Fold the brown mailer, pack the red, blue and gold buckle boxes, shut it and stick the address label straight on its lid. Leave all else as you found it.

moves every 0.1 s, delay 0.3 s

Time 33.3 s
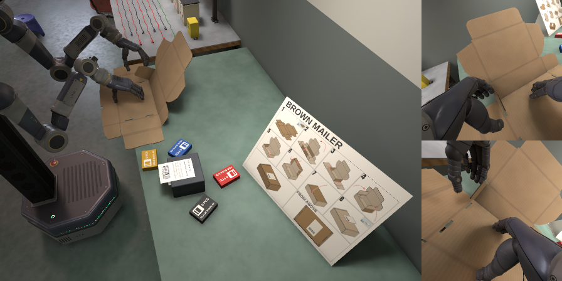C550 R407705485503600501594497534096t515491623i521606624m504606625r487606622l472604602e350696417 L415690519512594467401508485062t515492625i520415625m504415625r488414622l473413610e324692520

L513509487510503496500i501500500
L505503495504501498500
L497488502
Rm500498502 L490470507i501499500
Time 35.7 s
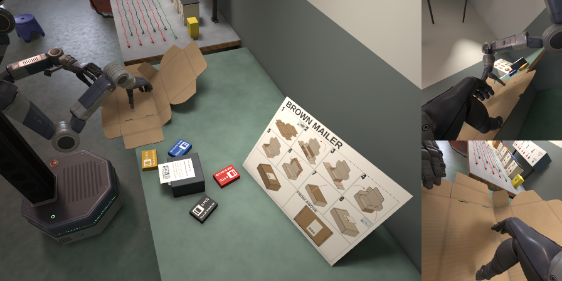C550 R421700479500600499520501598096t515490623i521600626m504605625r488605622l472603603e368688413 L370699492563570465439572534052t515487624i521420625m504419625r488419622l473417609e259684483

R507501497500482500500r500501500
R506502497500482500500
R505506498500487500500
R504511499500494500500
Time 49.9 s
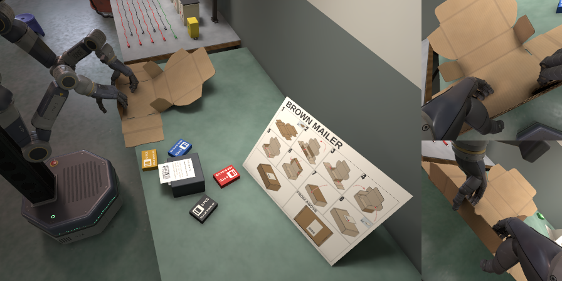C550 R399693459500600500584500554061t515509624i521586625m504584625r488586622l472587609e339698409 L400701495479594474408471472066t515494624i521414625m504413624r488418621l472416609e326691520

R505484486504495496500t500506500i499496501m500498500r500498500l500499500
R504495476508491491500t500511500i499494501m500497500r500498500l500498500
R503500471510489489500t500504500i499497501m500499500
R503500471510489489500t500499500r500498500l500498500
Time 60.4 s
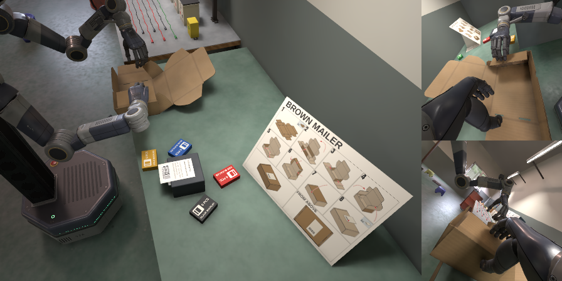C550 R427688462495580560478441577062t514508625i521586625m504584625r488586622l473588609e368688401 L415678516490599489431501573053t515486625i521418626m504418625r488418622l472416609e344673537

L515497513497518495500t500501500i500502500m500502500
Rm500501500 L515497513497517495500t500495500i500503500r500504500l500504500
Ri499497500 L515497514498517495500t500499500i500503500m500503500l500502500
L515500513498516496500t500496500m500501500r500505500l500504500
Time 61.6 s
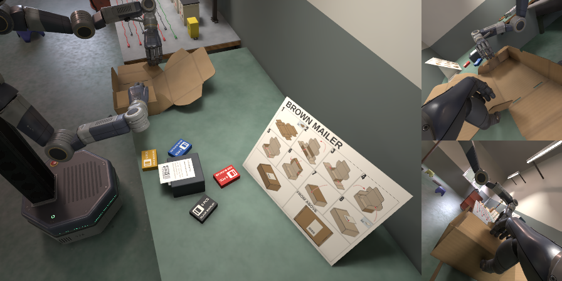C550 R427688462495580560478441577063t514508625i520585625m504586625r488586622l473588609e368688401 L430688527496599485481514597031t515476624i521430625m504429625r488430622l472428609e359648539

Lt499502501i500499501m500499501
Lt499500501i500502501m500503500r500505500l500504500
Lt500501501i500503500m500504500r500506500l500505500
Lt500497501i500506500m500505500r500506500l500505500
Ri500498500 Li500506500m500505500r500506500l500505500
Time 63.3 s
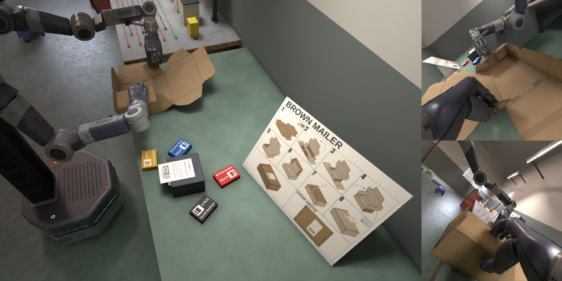C550 R427689462495580560478441577063t514508625i521586625m504586625r488586622l473588609e368688401 L430690527496599485481514597001t515464625i521449626m504447626r488445622l472447609e359649539

L492499495505498492500i498515494
L489499493506498489500t502476490r501504499
L488499492507497487500
L488500491507497486500e475532500
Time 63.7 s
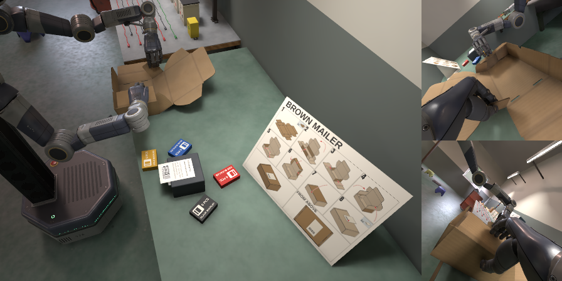C550 R427689462495580560478441577063t514508625i521586625m504586625r488586622l473588609e368688401 L429690526501599488480512597000t516461625i523449626m504447625r487446622l472451609e354658540

L488501492507497487500
L489502492507497487500
L490503491507497486500
L489504492506497486500
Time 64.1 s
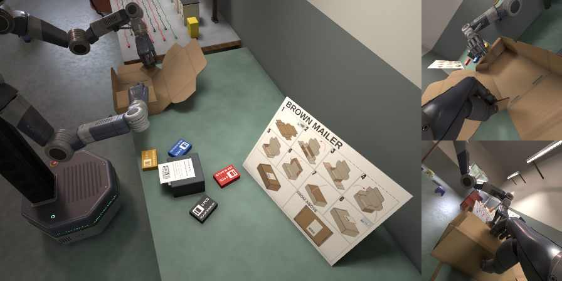C550 R427688462495580560478441577063t514508625i521586625m504586625r488586622l473588609e368688401 L425690523521598499478506597000t515461625i522449626m504447625r488447622l472451609e343673539

L489505493506497486500
Ri500497500 L490505494505498486500
L490506495504500485500
L489507496504501485500
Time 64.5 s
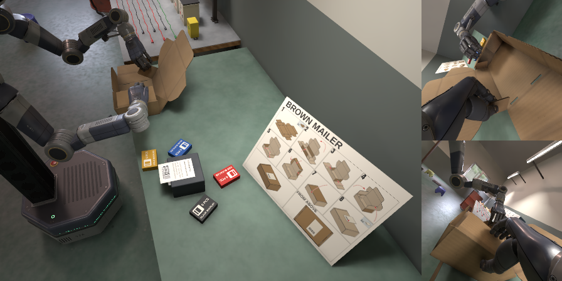C550 R427688462495580560478441577063t514508625i521586625m504586625r488586622l473588609e368688401 L422691520541591510473501596000t515461625i522449626m504447624r488447622l472451609e331684535

L489508498505500485500
L490508497505500485500
L491509497505500485500
L491509497504501485500
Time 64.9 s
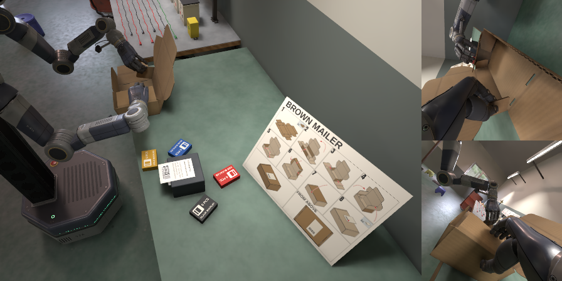C550 R427688462495580560478441577063t514508625i521586625m504586625r488586622l473588609e368688401 L418693518560578517473501596000t515461625i522449626m504447624r488447622l472451609e318693528

L491510498504501485500
L494508499503500489500
L497504500502500495500i498516493r500503498
L499501500
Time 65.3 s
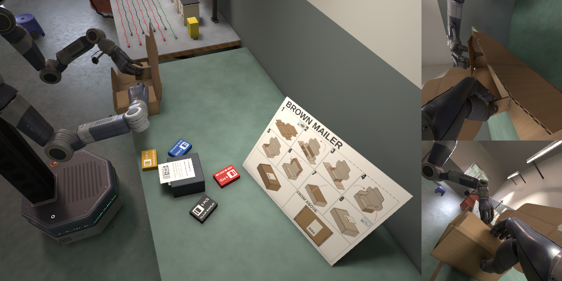C550 R427688462495580560478441577063t514508625i521585625m504586625r488586622l473588609e368688401 L415696517577561521473500596000t515461625i522449626m504447624r488448622l472451609e303698518

hold
hold
hold
Ri500499500
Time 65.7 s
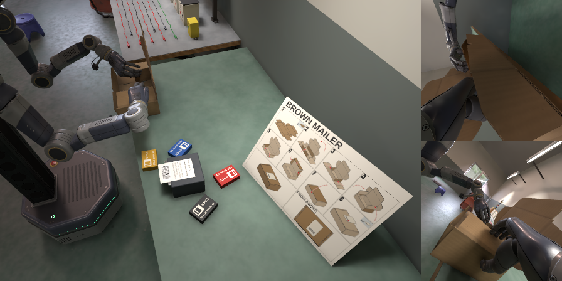C550 R427689462495580560478441577063t514508625i521585625m504586625r488586622l473588609e368688401 L414697517581554523473500596000t513460624i517448626m503447624r487448621l472451609e300698516

hold
L499499501
hold
L499499500
Lt505476490m501503498
Rt501499500r500499500l500499500
R499501502494500498500t501504500i500496500m500498500
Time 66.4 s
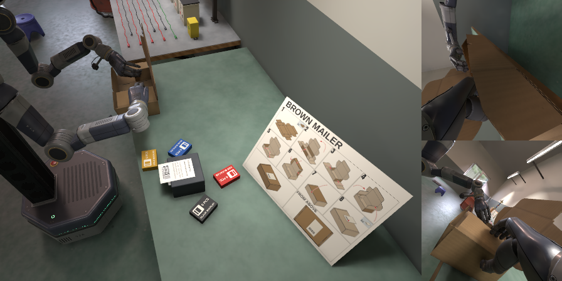C550 R427689462495580560478441577063t514508625i521585625m504586625r488586622l473588609e368688401 L414697517581555523473500596000t513460624i517448626m503447624r487447621l472451609e301698516

R499502503489500496500t501512499i500493500m500497499r500498500l500498500
R499503504487499496500t501522497i500488499m500494499
R500504504487499496500t501523496i499485499m500492499r500494500l500496500
R499505504489501494500t499495500i500498500m500500501r500498500l500499500
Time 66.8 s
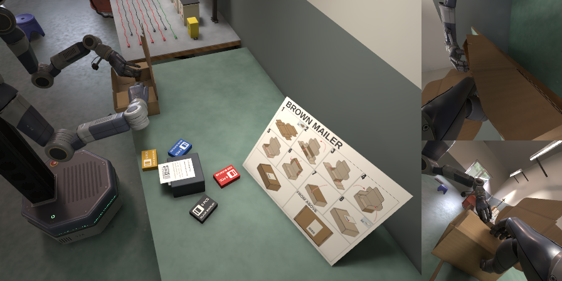C550 R427689462498584553476448582058t515512625i521585625m504584625r488585622l473587609e369687401 L414697517581555523473500596000t513460624i517448626m504447624r487447621l472451609e301698516

R498505503490502492500i500500501m500501501r500498500l500499500
R497507502491502492500t499489501m500502501
R498508502491502492500t500499500i500497500m500498500r500498500l500497500 Li503518492m500503499r500501499
R498509501490502491500
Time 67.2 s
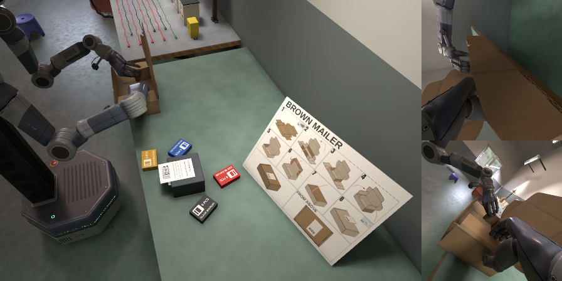C550 R428691463506592538473464589052t515515624i521581625m504581625r488582622l473585610e370686401 L414697517581554523473500596000t514460624i517448626m504447624r487448621l472451609e301698516

R499510500490502489500t501505500i500501500m500496500r500496500e495503496
R499509500490501488500t501505500i500498500m500499500r500495500l500495500
R498508500490501489500t501506500i500497500m500499500
R498507499493501492500t500506500i500494500m500498500r500496500l500495500
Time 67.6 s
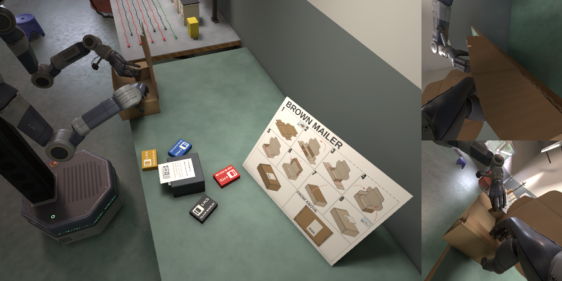C550 R428694463520595525472481594051t515514624i521580625m504579625r488580622l473582610e368688400 L414697517581554523473500596000t514460624i518447626m504447624r487447621l472451609e301698516

R499505498495501493500t500506500i500495500m500497500r500496500l500497500
R500504497496500494500i500495500m500496500r500496500l500496500
R500504497497500494500t500504499i500495499m500496499r500496500l500496500
R500505497497500494500t500504499i500494499m500496499r500496500l500496500
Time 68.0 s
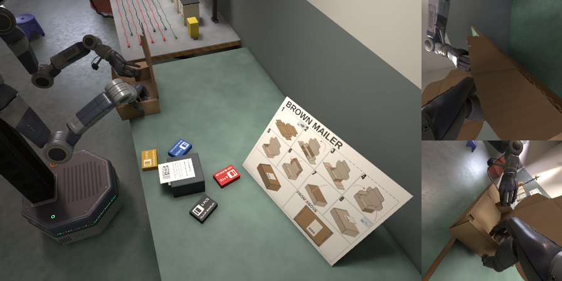C550 R428697462533593514472496596041t515521624i520577625m504577625r488574622l473576610e365689400 L414697517581554523473500596000t514460624i518447626m504447624r487447621l472451609e301698516

R500505497496500495500t500504499
R500505497496500495500i501496500
R500505497497500494500t500501500
R500504496499500494500
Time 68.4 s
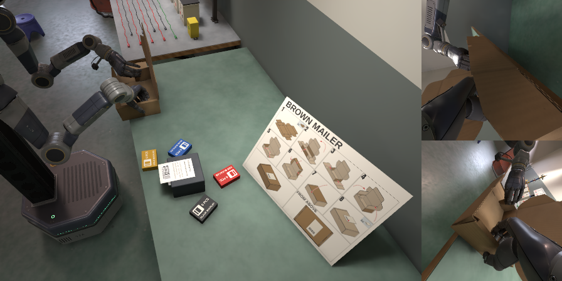C550 R428698461541591510471503596032t515525623i520573624m504572624r488569622l472571610e363691400 L414697517581554523473500596000t514460624i518447626m504447624r487447621l472451609e301698516

R500504495500500495500
R501504495501500495500
R501504495502500494500
R501503495502500494500
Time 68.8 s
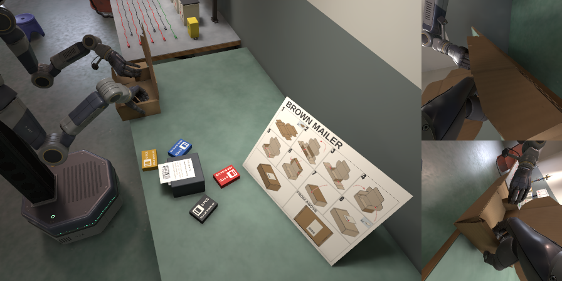C550 R428699460549587508471507596031t515526623i521573625m504572624r488569622l472571610e359692400 L414697517581554523473500596000t514460624i518448626m504447624r487447621l472451609e301698516

R501503495501500496500
R501502496
Ri500497500
R500500500500500500500
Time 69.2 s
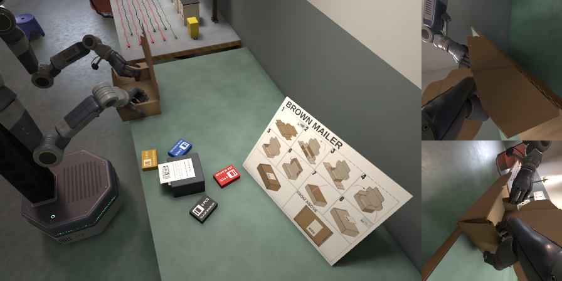C550 R429699459555583511471506596031t515526623i521573625m504572624r488569622l472571610e354694400 L414697517581554523473500596000t514460624i518448626m504447625r487447621l472451609e301698516

hold
R500500499t500502500i500495500m500498500r500498500l500498500
Rl500497500
Rm500498500r500498500 Lt505477490m500502499r501501500
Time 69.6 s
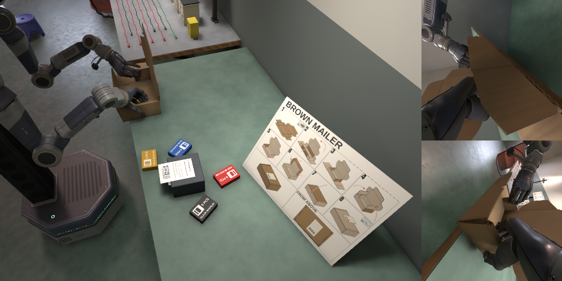C550 R429699459556582512471506596031t515526623i521572625m504572624r488569622l472571610e354694400 L414697517581554523473500596000t514460624i518448626m504447625r487447621l472451609e301698516

Rt500504499i500495499m500498500r500498500l500498500
Rt500505499i500494499m500497500 Lt506475489i501520491m500503499r500502499
R500503498t500506499i500493499 Lt508463480i500527487m501507497r500504498
R501504496500500498500t501507499i500493499m500498500r500499500l500499500 L500501499t508458475i499529485m501509496r500505498
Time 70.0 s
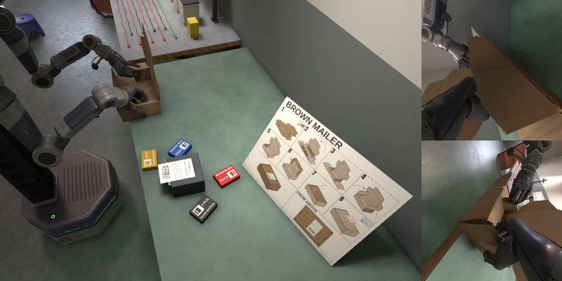C550 R429699459556582511471506596028t515527623i521571625m504569624r488566622l472568610e354694400 L414697517581554523473500596000t514460624i518448626m504446625r488446621l472451609e301698516

R502503497504500494500t501508498i500492499m500498500r500498500l500498500 Lt507458474i496527486
R503502498509500490500t502508498i500491498m500497499
R502501498508500492500t502509498i500491498m500496499r500498500l500498500 L500501500
Rt502510497i500490498m500496499
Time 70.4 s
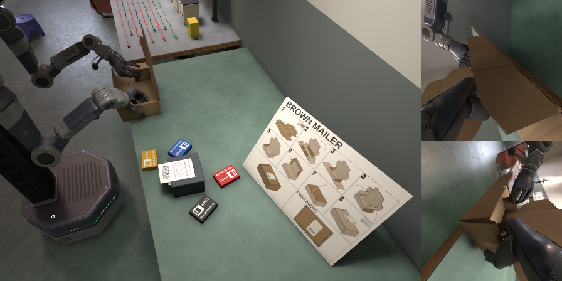C550 R429700459559580514471505596023t515531623i521569625m504567625r488565622l472567610e351695400 L414697517581554523473500596000t515459624i522448626m505447625r487447621l472451609e301698516

Rt502511497i500490498m500496499
Rt503512497i499489498m500496499r500499500l500499500
Rt503514496i499488497m500495499
Rt503515496i499488497r500499500l500499500
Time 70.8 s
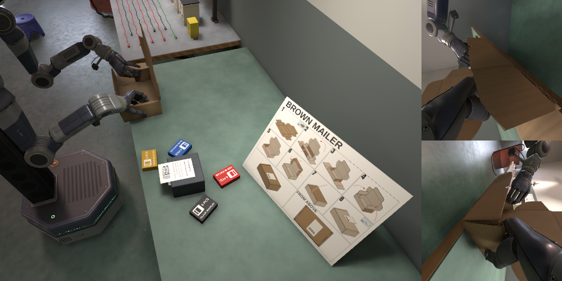C550 R430700458564574519471500596020t514532623i521568625m504566624r488563622l472565610e346697401 L414697517581554523473500596000t515459624i522448626m505447625r487447621l472451609e301698516

R500499500503500501500t504516495i500487497m500494499r500498500l500498500
R500499499507500502500t504518494i500486496m500494498
R500499499508501502500t504519493i499485496m501493497r500498500
R499498499508501502500t505520493m501492497r500495498l500499500
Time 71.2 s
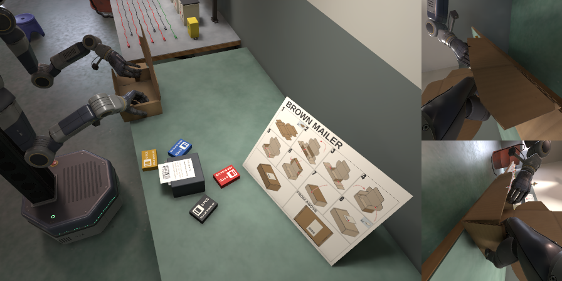C550 R430700458563575520471498596018t514532623i521567625m504565625r488562622l472563610e346697401 L414697517581554523473500596000t515459624i522448626m505447625r487447621l472451609e301698516

R499498499506500501500t505521492i499485496
Rt506522492m500492497r500494498
Rt506523491i499486495m500492497
Rt506524491i499486495
